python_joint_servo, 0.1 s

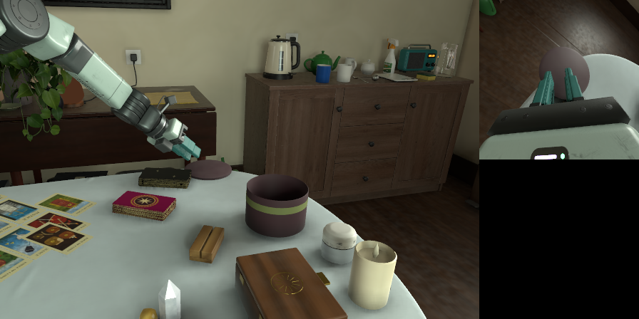R joints -58 80 -19 58 -60 14 -116, 557 483 52, 70 20 -69, 61 -67 42, 24. Camera 371 -524 446, 29 88 -37, 95 -30 3
arm.servo_j([-1.019, 1.400, -0.336, 1.008, -1.039, 0.248, -2.018])
arm.gripper.move(0.024)

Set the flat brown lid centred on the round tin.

arm.servo_j([-1.096, 1.446, -0.422, 0.980, -1.095, 0.294, -2.017])
